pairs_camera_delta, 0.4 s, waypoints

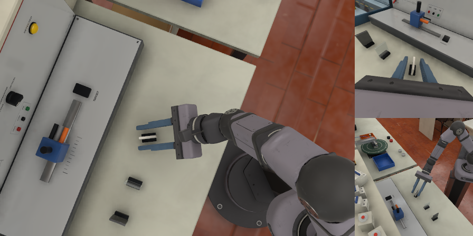R -91 52 922, -80 14 58, -11 -99 9, 42. Camera 970, 0 -8 -100

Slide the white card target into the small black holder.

position x=+1 y=+0 z=+0 rotation rx=+0.3 ry=+0.3 rz=+0.0 grip=-42
